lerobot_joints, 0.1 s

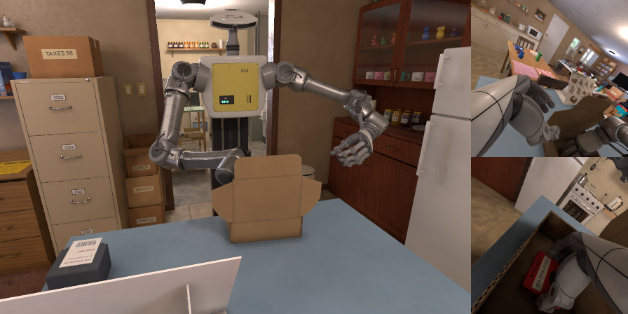R joints 34 20 -44 92 60 -69 -37, 575 2 21, 1 1 -100, 5 100 1, 75, tips 11 4 134, 25 96 135, 7 96 135, -12 97 131. L joints 19 68 -26 113 106 -27 35, 603 258 262, -4 -90 -43, -100 5 0, 35, tips 14 -25 134, 25 -77 135, 6 -76 135, -11 -77 131. Torso joints 839. Base. Camera 1403 -227 542, -94 16 -31, 18 98 -2
{"right_j1.pos": 33.9, "right_j2.pos": 20.0, "right_j3.pos": -44.3, "right_j4.pos": 91.6, "right_j5.pos": 59.6, "right_j6.pos": -68.7, "right_j7.pos": -36.7, "right_grip.pos": 73, "right_thumb_x.pos": 11.0, "right_thumb_y.pos": 4.2, "right_thumb_z.pos": 133.7, "right_index_x.pos": 25.2, "right_index_y.pos": 95.6, "right_index_z.pos": 135.2, "right_middle_x.pos": 6.9, "right_middle_y.pos": 96.1, "right_middle_z.pos": 135.3, "right_ring_x.pos": -11.6, "right_ring_y.pos": 96.6, "right_ring_z.pos": 131.3, "left_j1.pos": 18.9, "left_j2.pos": 68.5, "left_j3.pos": -25.9, "left_j4.pos": 113.0, "left_j5.pos": 105.6, "left_j6.pos": -27.1, "left_j7.pos": 35.2, "left_grip.pos": 34, "left_thumb_x.pos": 14.4, "left_thumb_y.pos": -25.1, "left_thumb_z.pos": 133.7, "left_index_x.pos": 25.0, "left_index_y.pos": -76.6, "left_index_z.pos": 135.2, "left_middle_x.pos": 6.5, "left_middle_y.pos": -76.3, "left_middle_z.pos": 135.0, "left_ring_x.pos": -11.5, "left_ring_y.pos": -77.1, "left_ring_z.pos": 131.1, "t1.pos": 839.2, "forward.pos": 0.0, "left.pos": 0.0, "turn_left.pos": 0.0}

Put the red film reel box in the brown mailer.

{"right_j1.pos": 33.8, "right_j2.pos": 20.0, "right_j3.pos": -44.5, "right_j4.pos": 91.3, "right_j5.pos": 59.4, "right_j6.pos": -68.7, "right_j7.pos": -36.8, "right_grip.pos": 74, "right_thumb_x.pos": 11.0, "right_thumb_y.pos": 3.5, "right_thumb_z.pos": 133.7, "right_index_x.pos": 24.7, "right_index_y.pos": 95.8, "right_index_z.pos": 135.3, "right_middle_x.pos": 6.9, "right_middle_y.pos": 97.0, "right_middle_z.pos": 135.3, "right_ring_x.pos": -11.6, "right_ring_y.pos": 97.0, "right_ring_z.pos": 131.8, "left_j1.pos": 18.9, "left_j2.pos": 68.5, "left_j3.pos": -25.9, "left_j4.pos": 113.1, "left_j5.pos": 105.5, "left_j6.pos": -27.0, "left_j7.pos": 35.3, "left_grip.pos": 34, "left_thumb_x.pos": 14.2, "left_thumb_y.pos": -25.3, "left_thumb_z.pos": 133.7, "left_index_x.pos": 25.1, "left_index_y.pos": -76.2, "left_index_z.pos": 135.7, "left_middle_x.pos": 6.5, "left_middle_y.pos": -75.8, "left_middle_z.pos": 135.0, "left_ring_x.pos": -11.4, "left_ring_y.pos": -76.5, "left_ring_z.pos": 131.2, "t1.pos": 839.0, "forward.pos": 0.0, "left.pos": 0.1, "turn_left.pos": 0.0}
